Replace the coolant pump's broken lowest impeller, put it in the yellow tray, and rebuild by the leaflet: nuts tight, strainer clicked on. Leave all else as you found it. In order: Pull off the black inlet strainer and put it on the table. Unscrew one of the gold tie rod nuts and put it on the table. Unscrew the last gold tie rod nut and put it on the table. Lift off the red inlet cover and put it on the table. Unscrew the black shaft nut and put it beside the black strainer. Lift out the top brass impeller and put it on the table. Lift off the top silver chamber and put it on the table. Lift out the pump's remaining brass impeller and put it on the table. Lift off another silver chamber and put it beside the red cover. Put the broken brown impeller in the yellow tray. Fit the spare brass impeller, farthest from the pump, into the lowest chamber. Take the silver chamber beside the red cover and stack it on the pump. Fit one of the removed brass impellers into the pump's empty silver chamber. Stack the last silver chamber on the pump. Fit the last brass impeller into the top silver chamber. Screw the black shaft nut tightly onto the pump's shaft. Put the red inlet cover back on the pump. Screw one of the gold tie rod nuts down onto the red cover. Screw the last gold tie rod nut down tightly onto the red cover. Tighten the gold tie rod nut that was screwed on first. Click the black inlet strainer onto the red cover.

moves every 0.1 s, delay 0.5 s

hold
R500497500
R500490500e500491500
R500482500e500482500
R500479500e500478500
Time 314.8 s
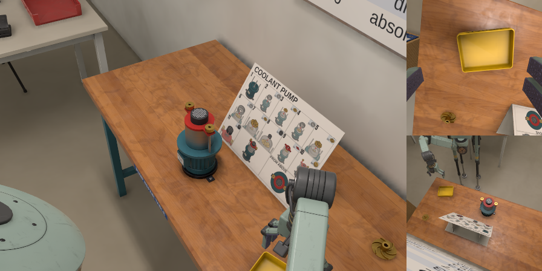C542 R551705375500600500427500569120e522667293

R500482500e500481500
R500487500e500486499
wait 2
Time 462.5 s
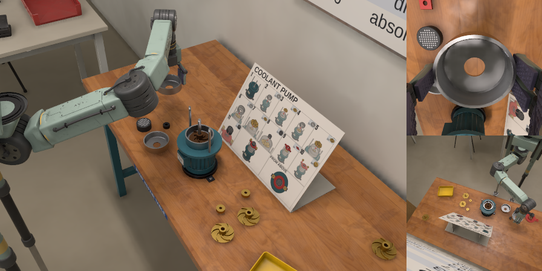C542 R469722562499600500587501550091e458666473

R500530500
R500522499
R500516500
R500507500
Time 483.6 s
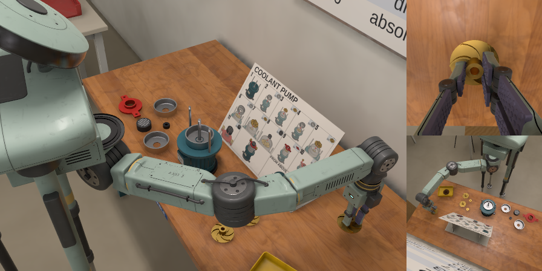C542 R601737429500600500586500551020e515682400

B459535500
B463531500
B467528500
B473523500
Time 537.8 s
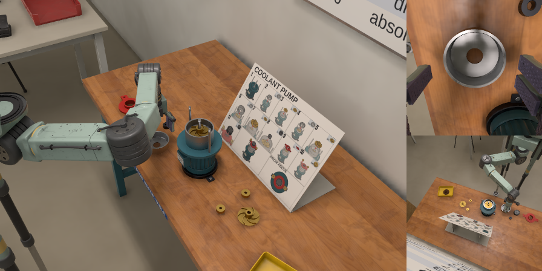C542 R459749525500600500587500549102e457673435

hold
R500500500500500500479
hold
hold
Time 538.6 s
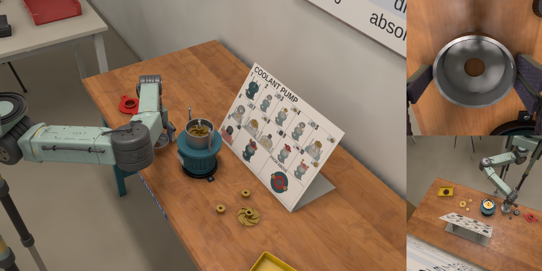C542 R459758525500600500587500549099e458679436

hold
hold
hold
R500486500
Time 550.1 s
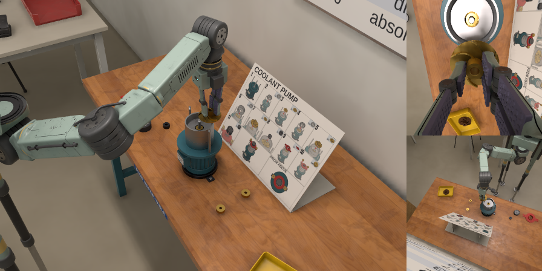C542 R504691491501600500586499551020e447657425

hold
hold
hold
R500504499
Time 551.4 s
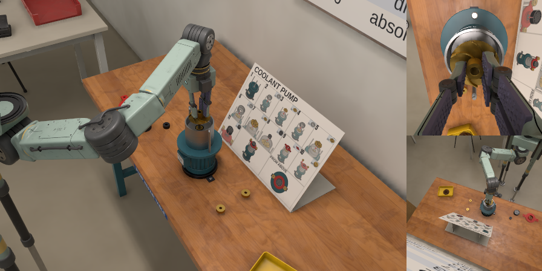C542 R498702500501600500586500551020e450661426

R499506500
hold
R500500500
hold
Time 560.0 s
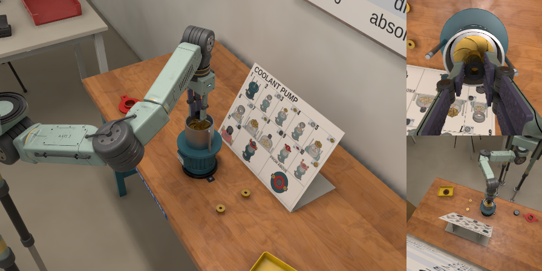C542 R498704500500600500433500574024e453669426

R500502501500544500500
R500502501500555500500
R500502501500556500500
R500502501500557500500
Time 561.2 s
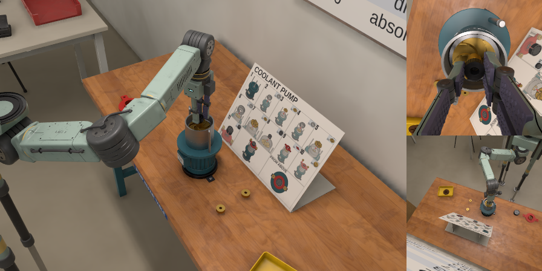C542 R498706500500600500562500579024e450663425

R500502500500556500500e500501500
R500502500500556500500
R500501500500555500500e502504499
R500501500500556500500
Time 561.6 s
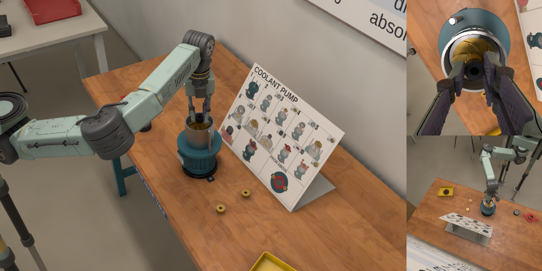C542 R498706500500600500600500504024e448658426

R500501500500555500500e499498500
R500501500500557500500e501503500
R500501500500556500500
R500500500500556500500e500500500
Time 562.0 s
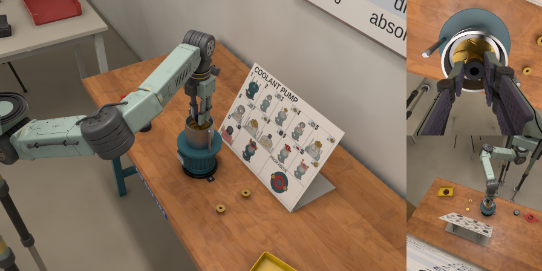C542 R498706500500600500569500428024e448657426

R500500500500556500500e501502500
R500499500500556500500e500501499
R500499500500557500500e500501499
R500498500500556500500
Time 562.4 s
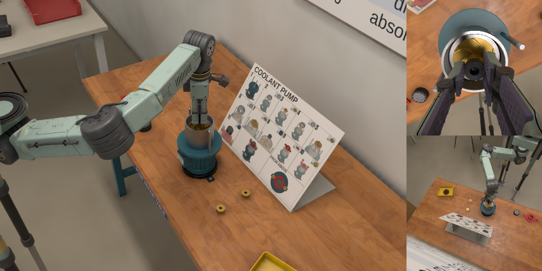C542 R498707500500600500491500400024e448658426

R500497501500552500500
R500497501500531500500
R500497501500510500500
hold
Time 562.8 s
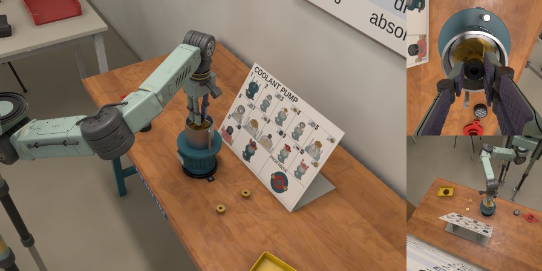C542 R498707500500600500419500441024e448657426

hold
R500500500500500500500
hold
hold
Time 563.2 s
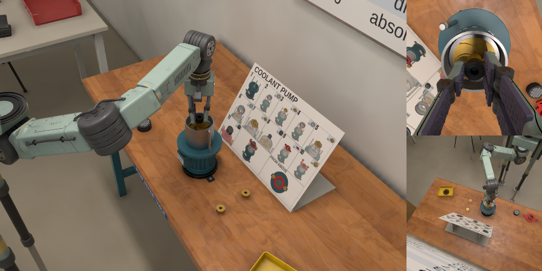C542 R498707500500600500400500507024e447654426

hold
R500498501500499500510
R500497501500494500507
R500498500500473500500
R500500500500452500500
R500501500500444500500
R500501500500442500500
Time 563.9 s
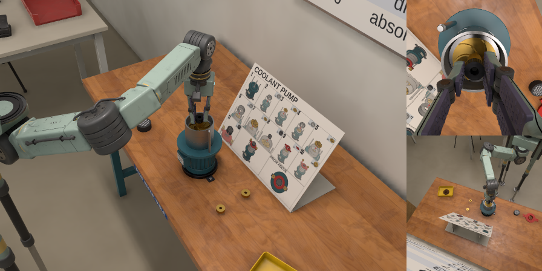C542 R498707500500600500400500509024e447654426

R500500500500442500500
R500501500500442500500
R500501500500441500500
R500501500500441500500
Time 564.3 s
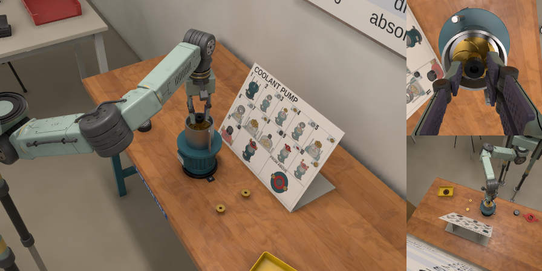C542 R498706500500600500404500471031e448657426

R500500500500442500500
R500500500500441500500e502506500
R499501500500442500500e500500500
R500501500500441500500
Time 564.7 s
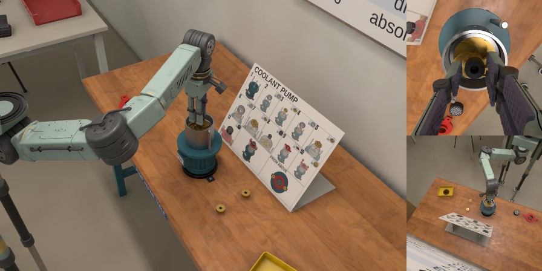C542 R498706500500600500462500407031e450662426

R500500500500441500500e500499500
R500500500500442500500e499496500
R500500500500442500500
R500501500500442500500e500501500
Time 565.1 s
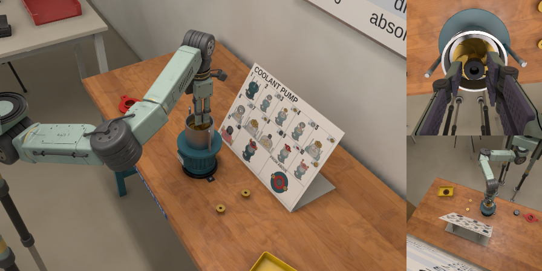C542 R498706500500600500549500413031e452667425

R500501500500441500500e499497500
R500499500500441500500
R500500500500442500500e501502501
R500501500500441500500e499496500
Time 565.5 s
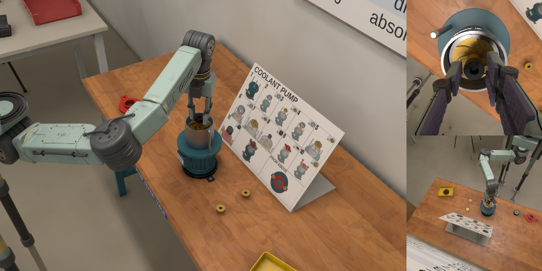C542 R498706500500600500599500484031e451666425

R500500500500442500500
R500500500500446500489
R500501500500468500500
R500500500500493500500
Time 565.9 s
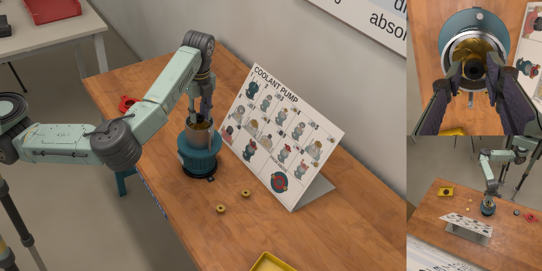C542 R498706500500600500574500567031e452667425

R500500500500524500500
R500500501500547500500
R500500501500557500500
R500500501500559500500
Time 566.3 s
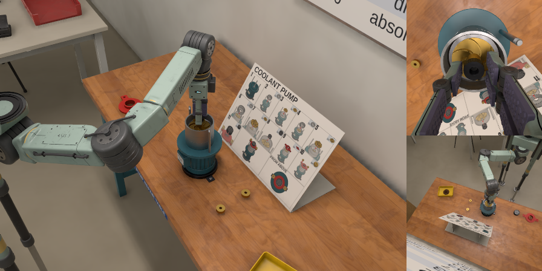C542 R498707500500600500498500600031e452668426

R500500501500559500500
R500500501500558500500
R500500501500559500500
R500500501500559500500
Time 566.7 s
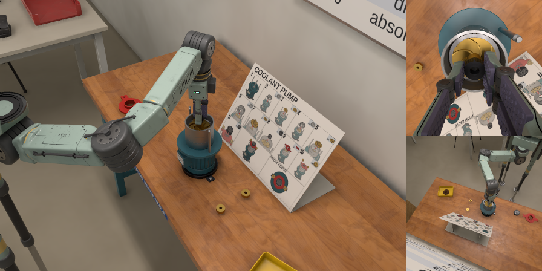C542 R498707500500600500524500597024e452667425

R500500501500558500500e497492501
R501500501500558500500e498496501
R501500501500559500500
R501500501500559500500e500500501
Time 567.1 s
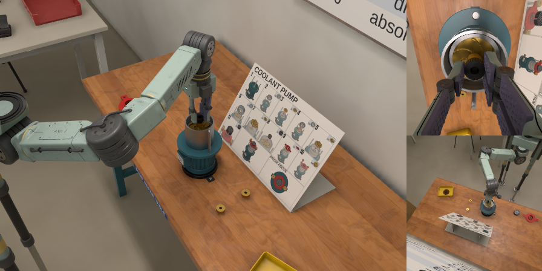C542 R498707500500600500591500542024e450662425

R501500500500558500500
R500500500500559500500e502503500
R500500500500559500500
R500500500500558500500e501501500
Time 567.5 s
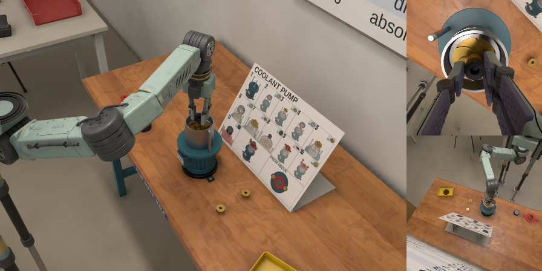C542 R498707500500600500590500456024e448658425

R500500500500557500500e502503500
R500500500500558500500e500500501
R500500500500558500500e501501501
R500500500500559500500
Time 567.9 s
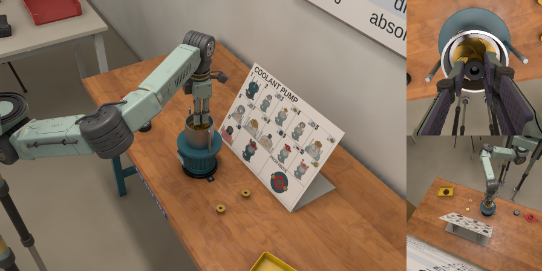C542 R498707500500600500520500402024e448658426

R500500500500558500500e497492501
R500500500500555500500e501501501
R500500500500534500500
R500500500500513500500
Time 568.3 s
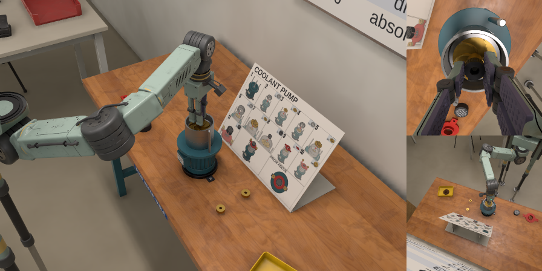C542 R498707500500600500437500422024e448658426

hold
hold
R500500500500499500510
R500500500500494500507
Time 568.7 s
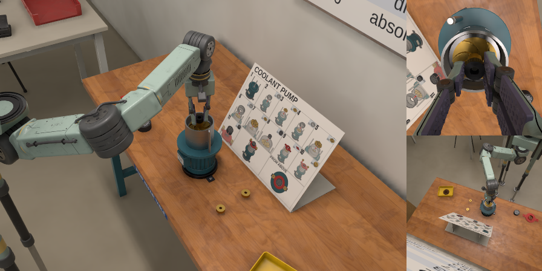C542 R498707500500600500400500498024e448657426

R500500500500474500500
R500500500500453500500
R500500500500443500500e507517499
R500500500500441500500
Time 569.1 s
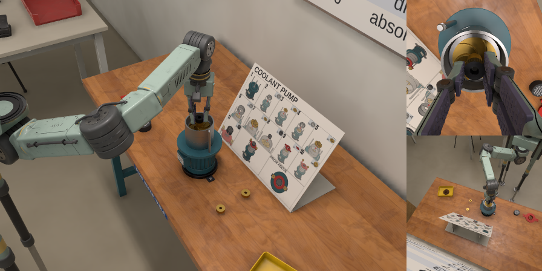C542 R498707500500600500400500509024e448657426

R500500500500441500500
R500500500500441500500
R500500500500442500500
R500500500500442500500
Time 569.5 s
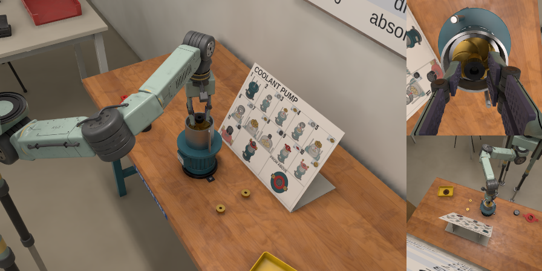C542 R498707500500600500404500471034e449659425

R500501500500443500500e500499501
R500500500500441500500
R499499500500441500500
R500500500500441500500e499496500
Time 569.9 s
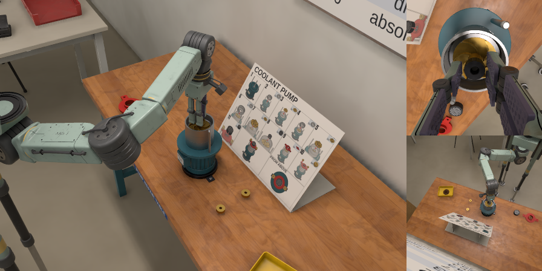C542 R498707500500600500463500407031e451666425

R500501500500441499500
R500500500500442500500
R500500500500442500500e499497500
R500500500500442500500
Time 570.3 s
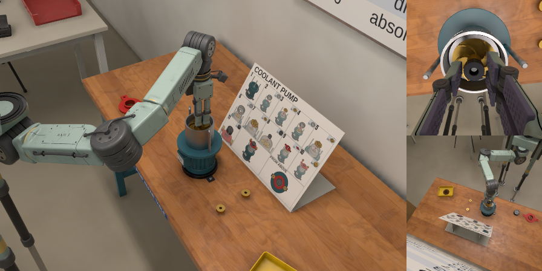C542 R498707500500600500549500413031e452667426

R500499500500442500500
R500500500500441500500e499497500
R500501500500441500500
R500500500500442500500e501503500
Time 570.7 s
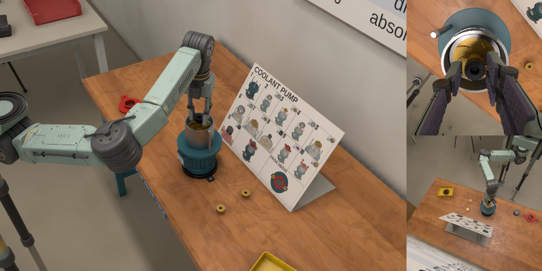C542 R498707500500600500599500484031e452668426

R501500500500441500500e499497500
R500500500500445500489e498494500
R499500500500468500500
R500500500500494500500
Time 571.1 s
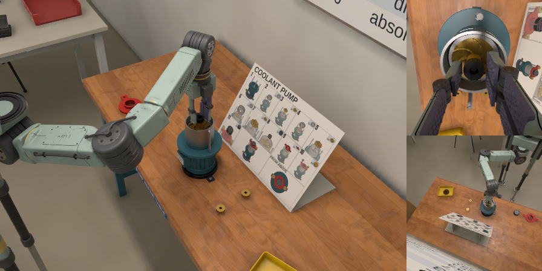C542 R498707500500600500574500567031e452667425

R501500500500524500500
R500500500500548500500
R500500501500558500500
R500500501500559500500
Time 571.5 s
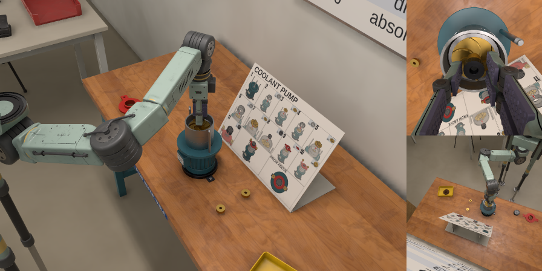C542 R498707500500600500496500600030e451666425

R500500500500557500500
R500500500500557500500
R500500500500559500500
R500500500500559500500e498495501
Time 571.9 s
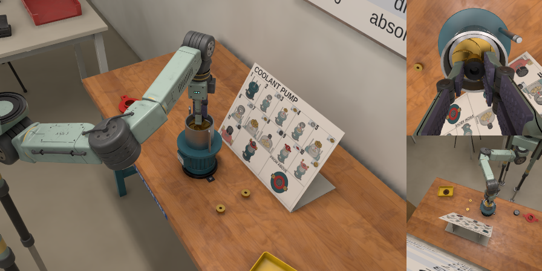C542 R498707500500600500524500597024e451665425

R500500500500558500500
R500500500500559500500e501502500
R500500500500558500500
R500500500500558500500e501500501
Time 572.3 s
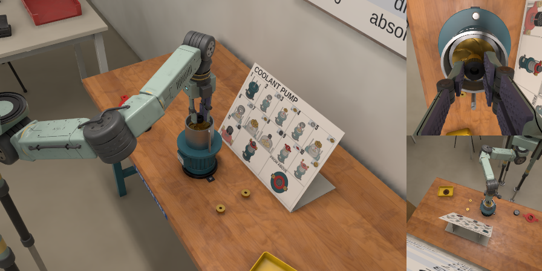C542 R498707500500600500591500542024e449659425

R500500500500558500500e502503500
R500500500500558500500e501501501
R500500500500559500500e501501501
R500500500500559500500
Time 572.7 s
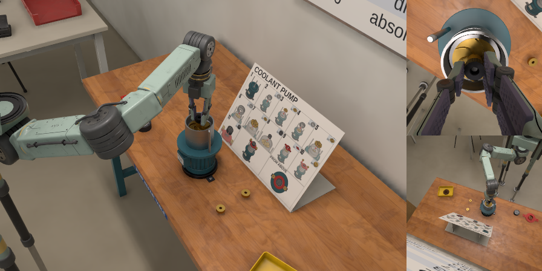C542 R498707500500600500589500455024e448658425

R500500500500558500500e501502500
R500500500500558501500
R500500500500558501500e500499501
R500500500500559500500e501502500
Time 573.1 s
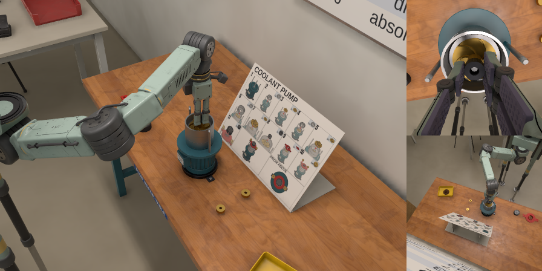C542 R498707500500600500521500402024e448658425

R500500500500559500500
R500500500500555500500
R500500501500534500500
R500500501500512500500
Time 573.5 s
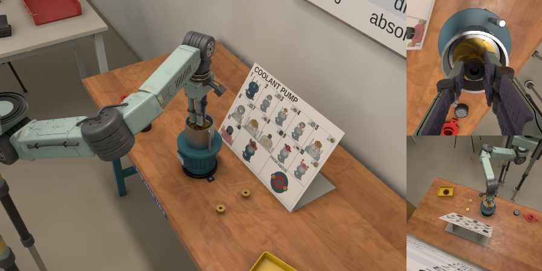C542 R498707500500600500437500422024e448657426

hold
hold
R500500501500499500510
R500500501500494500507
